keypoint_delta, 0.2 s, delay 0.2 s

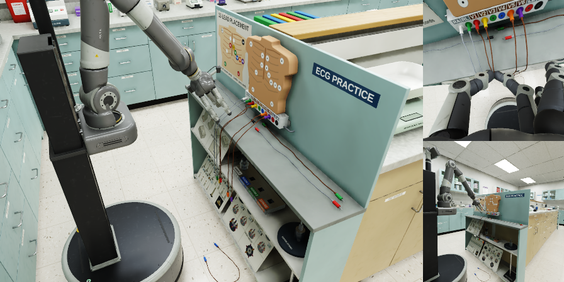R 16 650 1279, 52 82 24, 18 16 -97, 0, tips 0 -10 176, 30 111 168, 0 10 178, -30 110 168. Base. Camera 1580, -1 56 83, 100 2 0

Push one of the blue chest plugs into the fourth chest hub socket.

R482489480465511517464515518t500503499i500500500m500497499 B500500500
